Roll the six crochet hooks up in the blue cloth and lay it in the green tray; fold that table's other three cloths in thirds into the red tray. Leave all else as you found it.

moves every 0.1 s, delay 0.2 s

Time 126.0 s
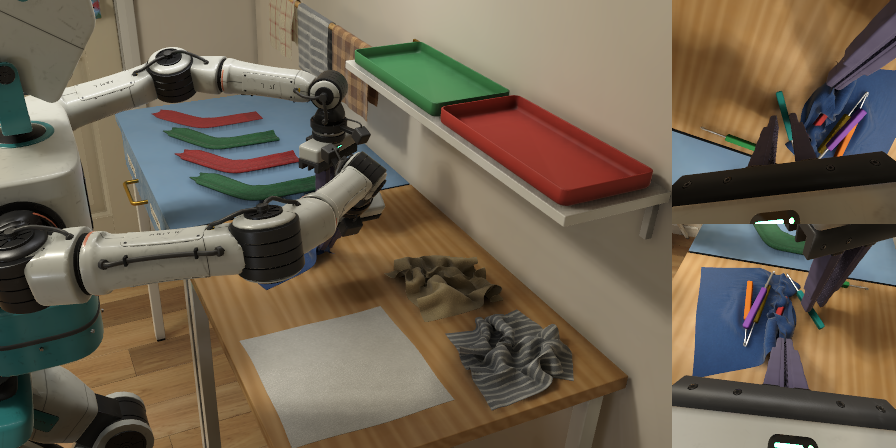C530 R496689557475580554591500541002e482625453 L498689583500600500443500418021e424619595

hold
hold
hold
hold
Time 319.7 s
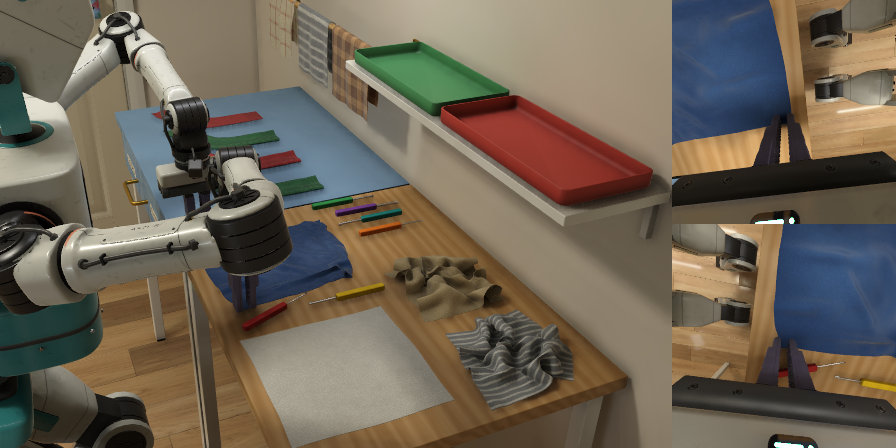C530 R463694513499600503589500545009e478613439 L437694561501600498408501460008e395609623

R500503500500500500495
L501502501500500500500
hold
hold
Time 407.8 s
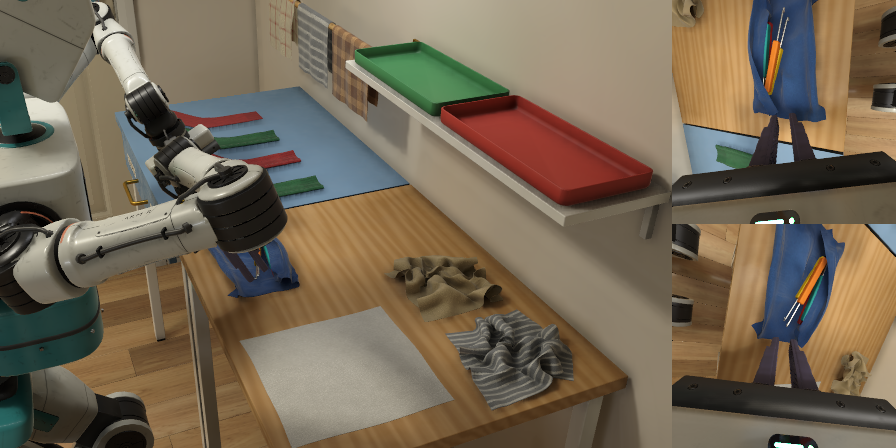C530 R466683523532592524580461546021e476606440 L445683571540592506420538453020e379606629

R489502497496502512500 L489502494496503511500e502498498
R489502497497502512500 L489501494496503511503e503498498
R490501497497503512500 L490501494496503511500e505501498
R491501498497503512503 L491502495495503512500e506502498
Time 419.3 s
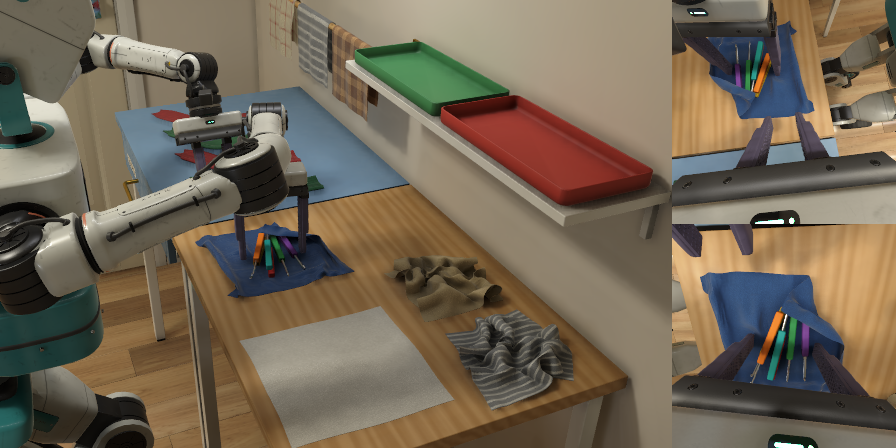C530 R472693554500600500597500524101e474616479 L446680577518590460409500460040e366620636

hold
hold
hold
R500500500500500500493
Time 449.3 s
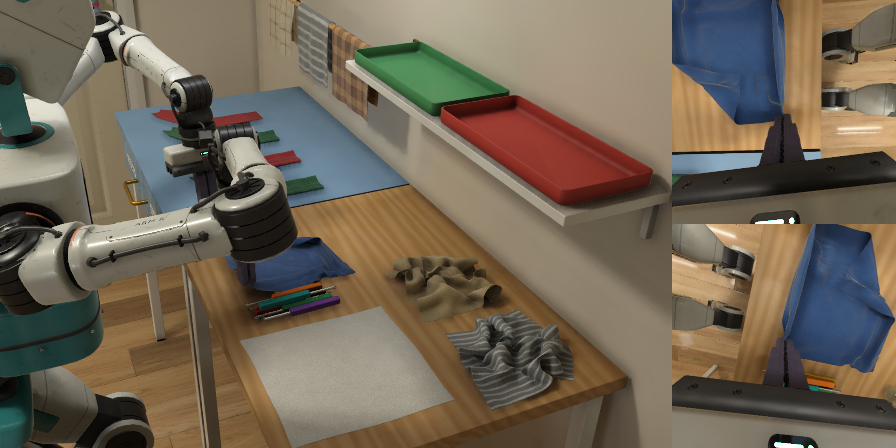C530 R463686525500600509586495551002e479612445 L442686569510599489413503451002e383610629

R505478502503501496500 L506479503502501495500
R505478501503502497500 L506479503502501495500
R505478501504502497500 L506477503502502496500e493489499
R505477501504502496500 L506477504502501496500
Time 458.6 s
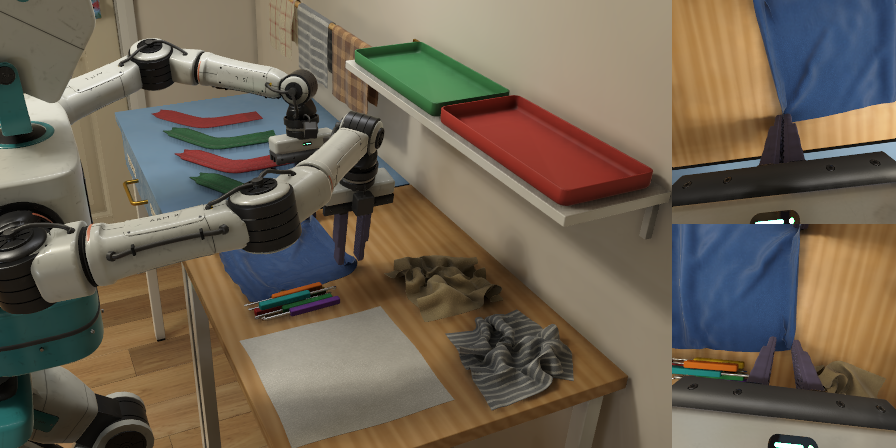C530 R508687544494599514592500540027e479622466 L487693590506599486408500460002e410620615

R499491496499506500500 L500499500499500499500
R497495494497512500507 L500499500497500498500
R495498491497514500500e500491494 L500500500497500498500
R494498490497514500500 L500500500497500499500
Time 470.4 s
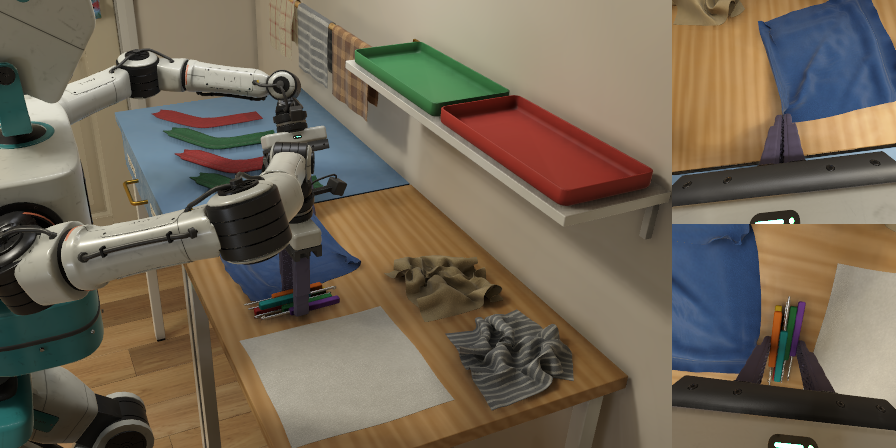C530 R485693514500600499543500410044e478610441 L487692590519589458408501460002e399629624

R500494501500499500500
R499493503500496500500
R499493505500494500500
R500493507501493500500
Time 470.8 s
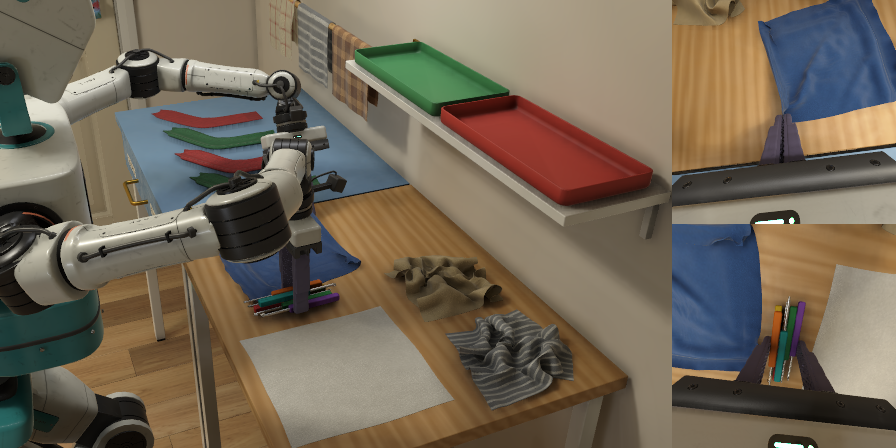C530 R485691514500600499544500410044e477610441 L487692590519589458408501460002e399629624

R500492508501492500500
R499493508500492500500
R499494509500492500500
R499496509500490500500
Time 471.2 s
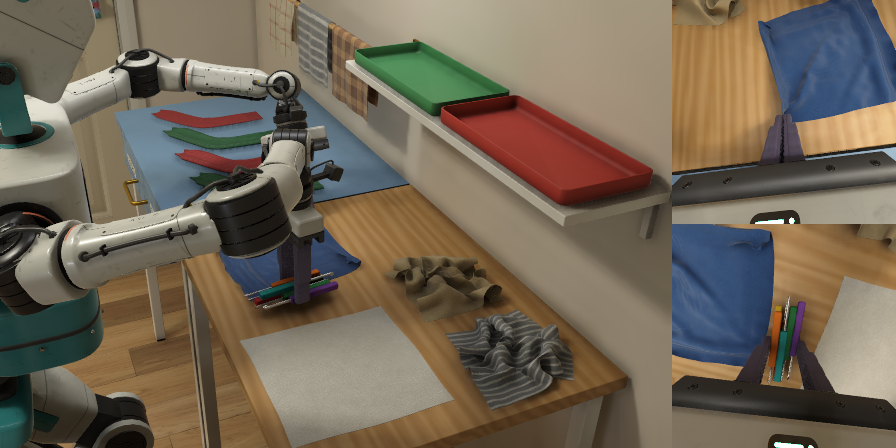C530 R484688517500600500554500416044e478609444 L487692590519589458408501460002e399629624

R499498509500488500500
R499499510500487500500
R499500511501487500500
R499500511501487500500
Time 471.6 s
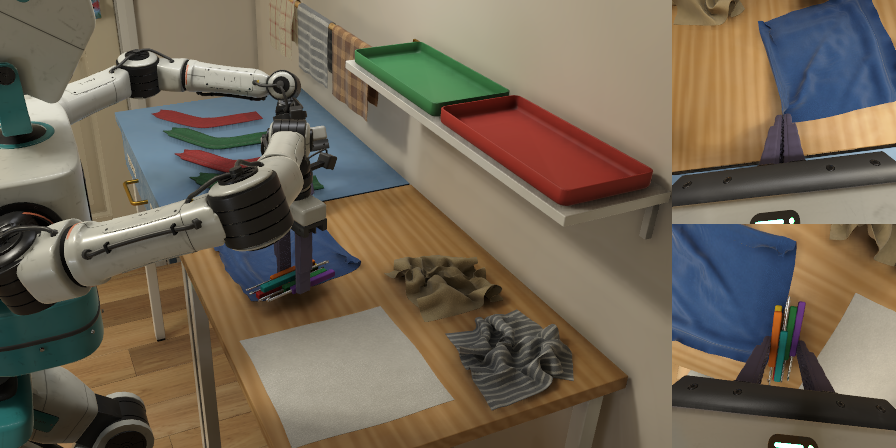C530 R484687521500600500567500426044e478609448 L487692590519589458408501460002e399629624

R500499511500488500500
R499499511500488500500
R499499511500487499500
R499499511500487499500
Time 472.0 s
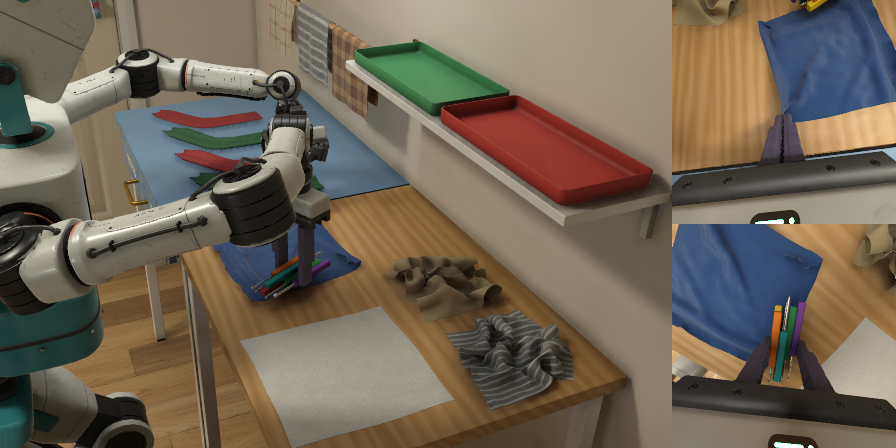C530 R483687526499600500580501441044e478610452 L487692590519589458408501460002e399629624

R499499512500487500500
R500500512500487500500
R500499511501487500500e499499510
R499499512501487500500
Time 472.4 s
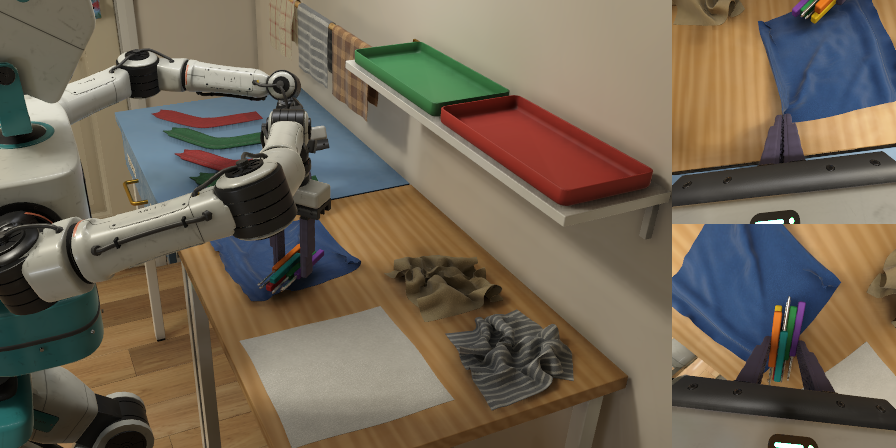C530 R483686531500600500591500458044e478611457 L487692590519589458408501460002e399629624

R499499512500488500500
R499500511500488500500
R499499511500487500500
R499500511500488500500
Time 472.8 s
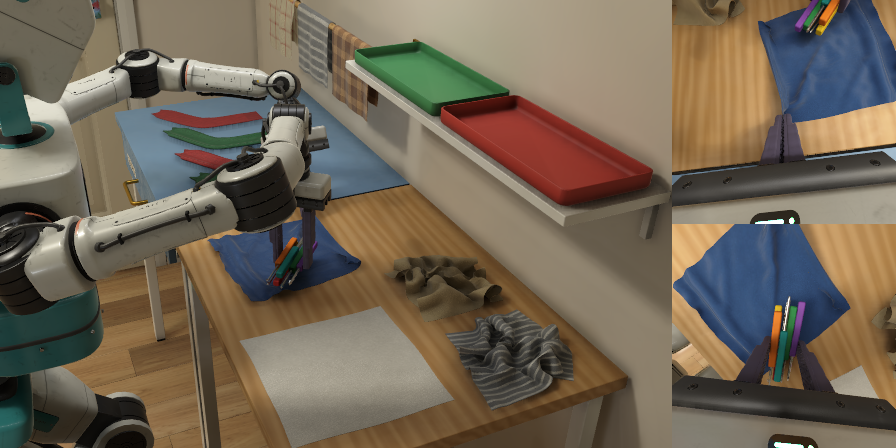C530 R483686536500600500597500477044e478612462 L487692590519589458408501460002e399629624

R500501511500490500500
R499501512501490500500
R499500512501490499500
R499500512500490499500
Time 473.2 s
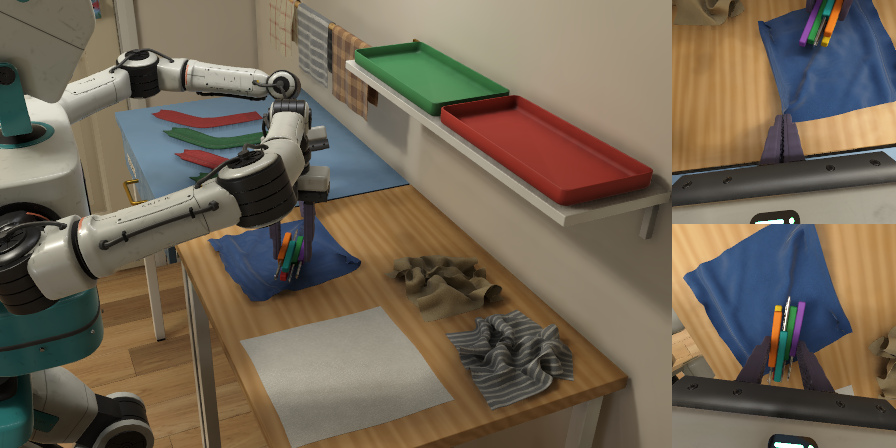C530 R482686541499600500600501495044e477613467 L487692590519589458408501460002e399629624

R499501512500490500500
R500501512500491500500
R500501512500491500500
R499501512500490500500
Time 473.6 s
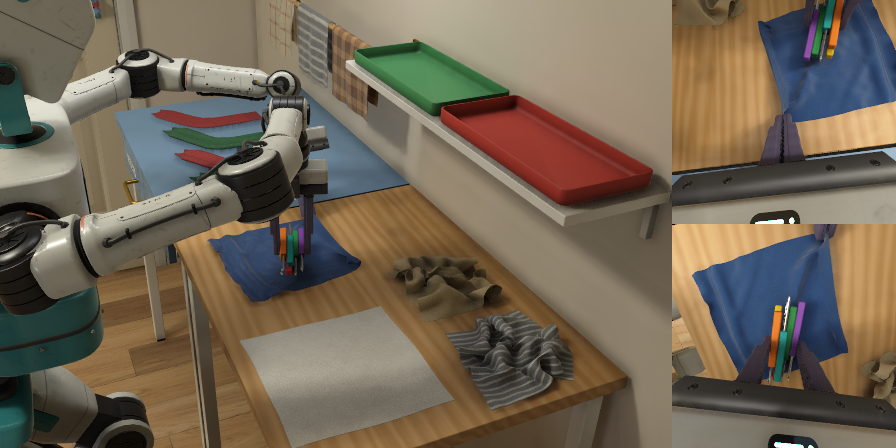C530 R482687547500600500599500510044e476614473 L487692590519589458408501460002e399629624

R499501511501490500500
R500501510501490499500
R499502510500490500500
R499502510500490500500
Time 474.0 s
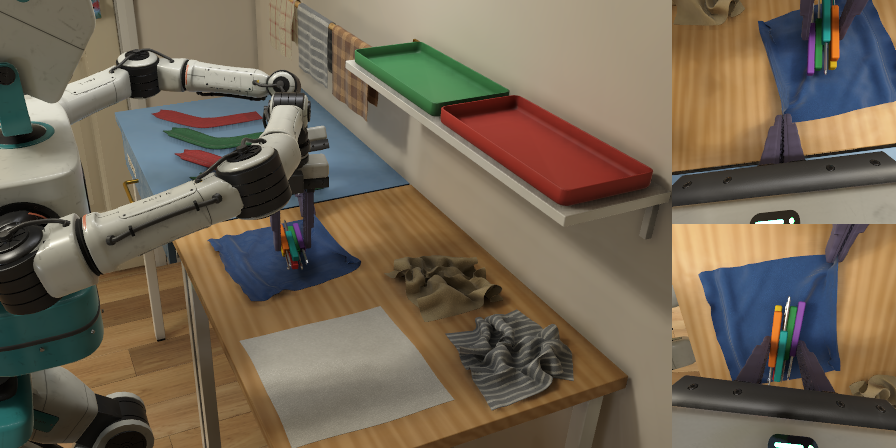C530 R481687552500600500597500525044e475616477 L487692590519589458408501460002e400629624

R499502509500491500500
R500502506500493500500
R500503504500496500500
R500504504500497500500
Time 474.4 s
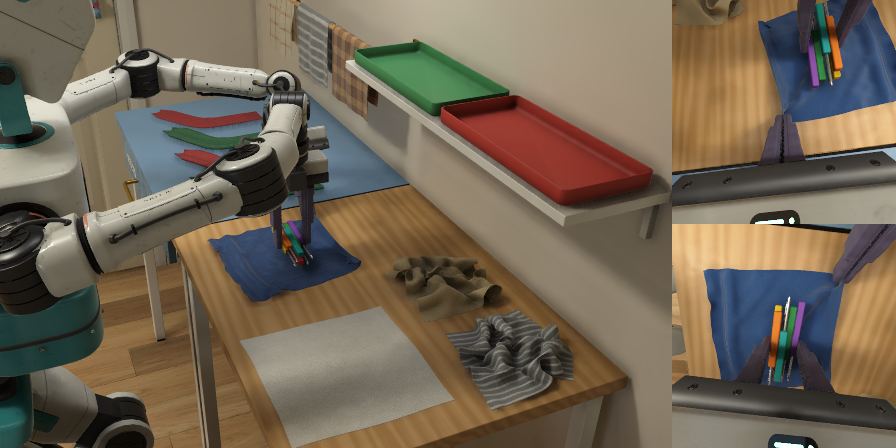C530 R481688556499600500592501539044e473617481 L487692590519589458408501460002e399629624

R500505504500497500500
R500504503500497499500
R500503502501497499500
hold
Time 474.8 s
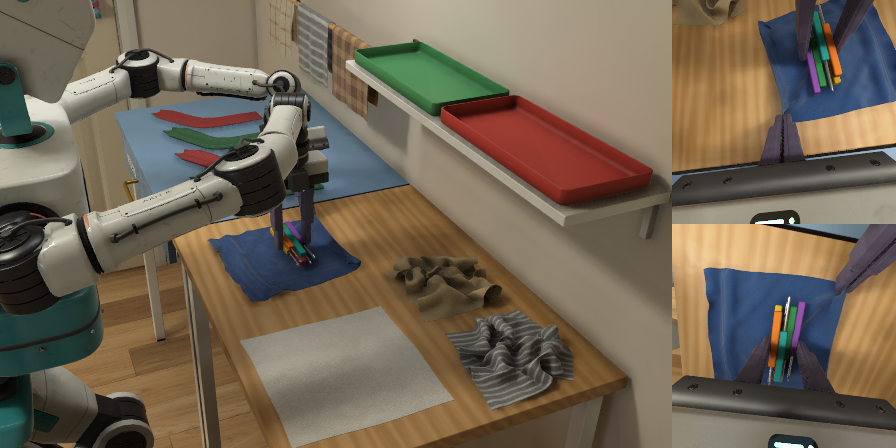C530 R481690558499600500590501544044e473619483 L487692590519589458408501460002e399629624

hold
hold
hold
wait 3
R500501500
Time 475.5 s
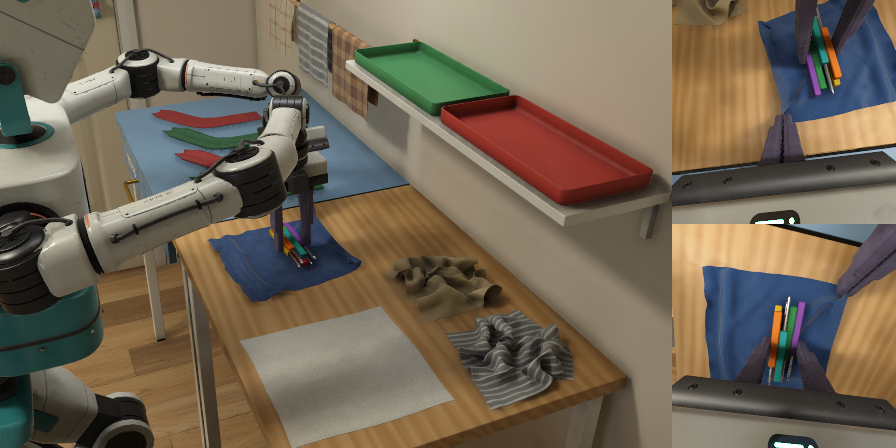C530 R481691558500600501589500545044e473619483 L487692590519589458408501460002e399629624

R500503500
R500504500
R500504500
R500503500
R500503500
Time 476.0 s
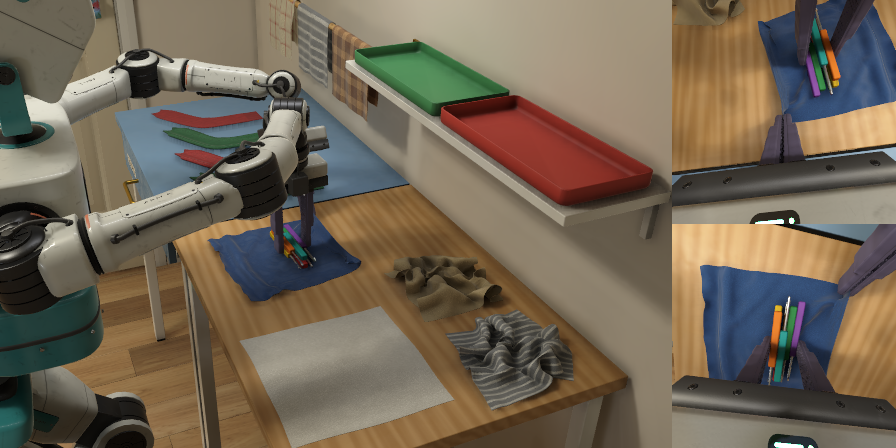C530 R481692558500600501589500545044e473620483 L487692590519589458408501460002e399629624

hold
R500501500500500500509
hold
R500500500500500500510
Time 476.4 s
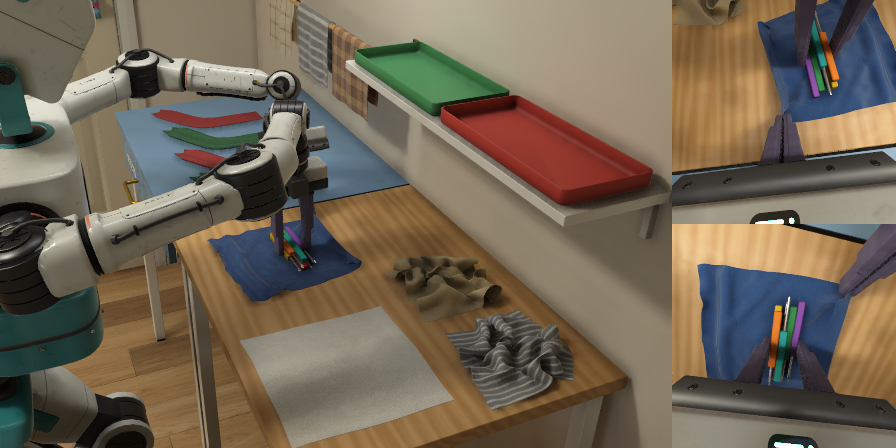C530 R481693558500600501589500545044e473620483 L487692590519589458408501460002e399629624

R500499500500500500504
hold
hold
hold
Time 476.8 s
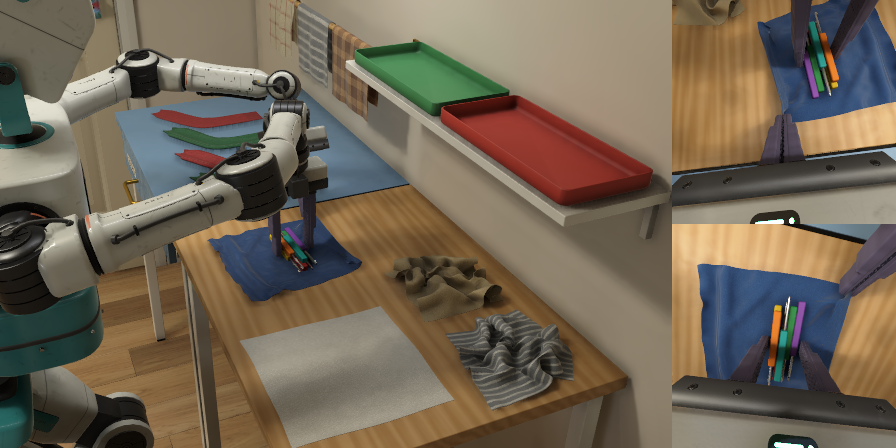C530 R481693558500600501589500545054e473620483 L487692590519589458408501460002e399629624

hold
hold
hold
R500500500500500500505
hold
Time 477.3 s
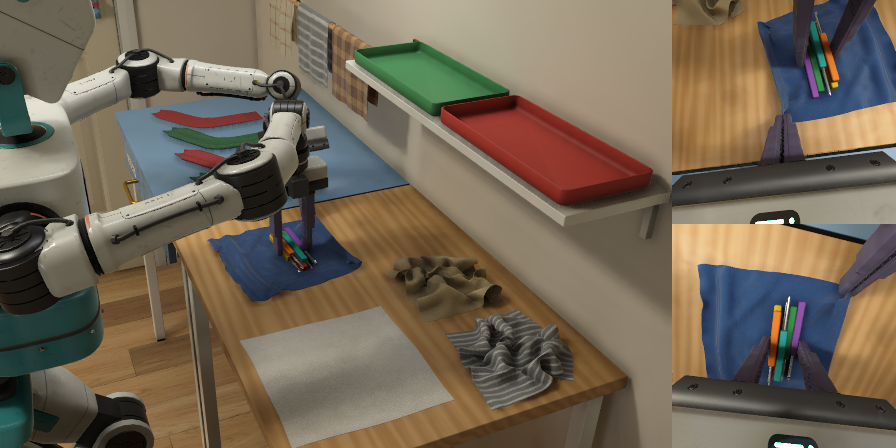C530 R481693558500600501589500545049e473620483 L487692590519589458408501460002e399629624

hold
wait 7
R500496500
R500491500
R500487500
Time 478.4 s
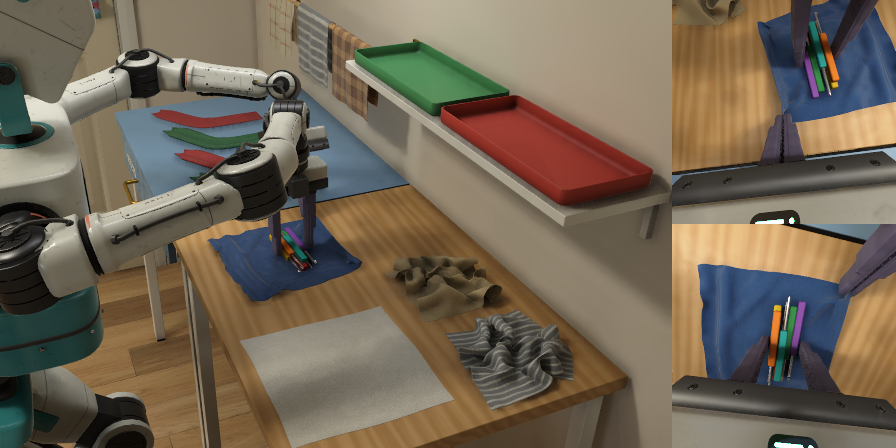C530 R481693558500600501589500545054e473620483 L487692590519589458408501460002e399629624

R500486500
R501487500
R501488500
R503491499
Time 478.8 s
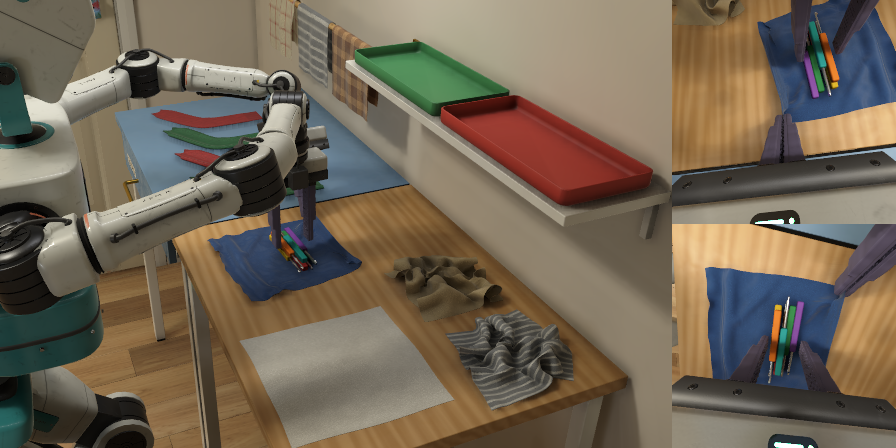C530 R481687558500600501589499545054e473617483 L487692590519589458408501460002e399629624

R506495497499500501497
R510497496499500501497
R511497495500499500500
R513497494 L500500500501500501500
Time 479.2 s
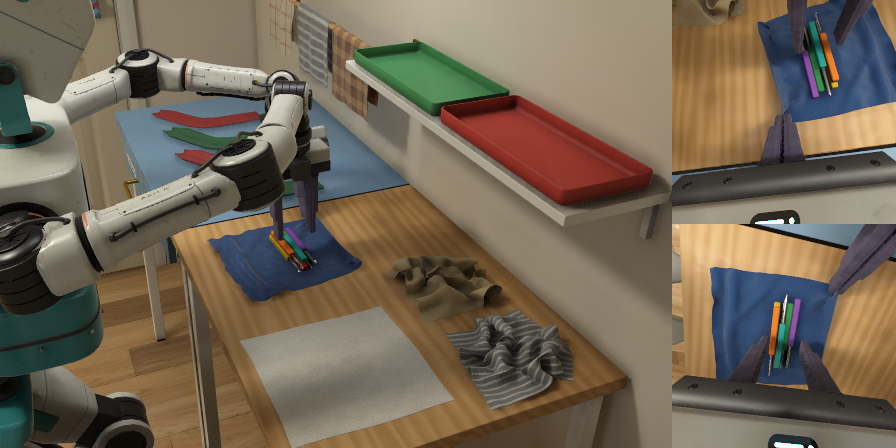C530 R483684557499600500589501545052e473616483 L487692590519589458408501460002e399629624

R514497494 L500500500503500502500
R514498494 L500500500504500502500
R514499494 L500500500504500502500
R514500495500499500497 L499501499504500502500
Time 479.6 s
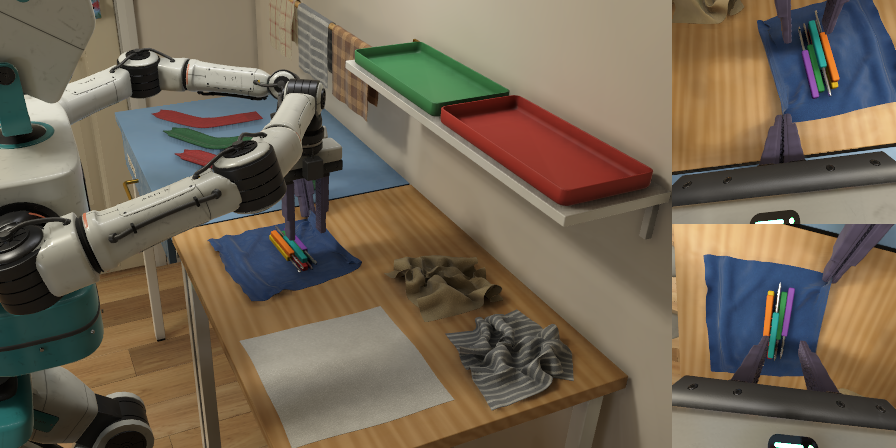C530 R489682555499600500589500546051e473616481 L487692590518590461408500460002e401628623

R514501495 L500501500504500502500
R514502495501500501500 L500500500504500502500
R516502495502500501500 L500500500504500501500
R516502495 L500501499504500501500
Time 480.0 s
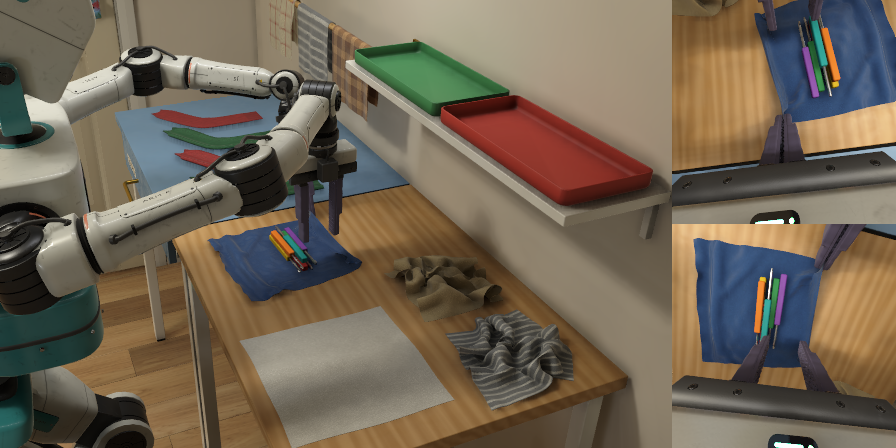C530 R495682553499600500588501547048e474618480 L487693590515593466409500460002e403626622

R515502494501500500500 L500501500504500502500
R515503494501499500500 L500500500504500502500
R515503495502499501497 L500500500504500502500
R514502496 L500500500504500502500
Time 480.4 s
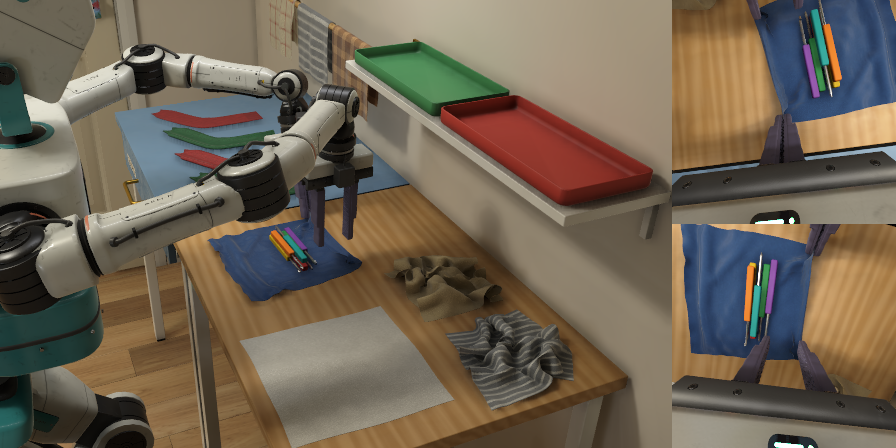C530 R502683550498600503588501547048e475619479 L487693590512595472408500460002e405624620

R512502496501500500500 L500500500504500502500
R510502497501500500500 L500501499504501502500
R508501497501500500500 L500501500504500502500
R504501499 L500500500503500501500
